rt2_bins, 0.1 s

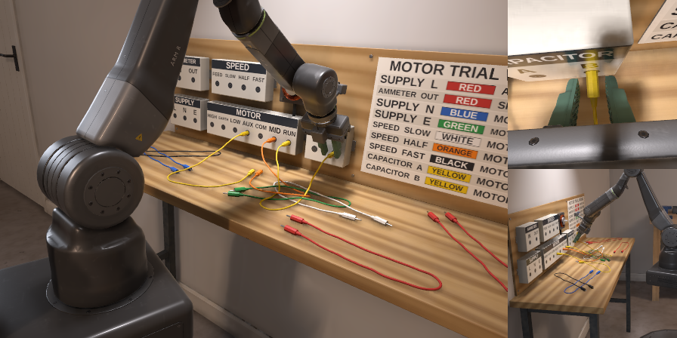R 668 78 915, 53 17 -83, 31 -95 0, 27. Base. Camera -32 -545 1187, 55 76 -34, 82 -57 5

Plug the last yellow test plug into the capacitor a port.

0 118 133 134 127 131 131 204 128 128 128
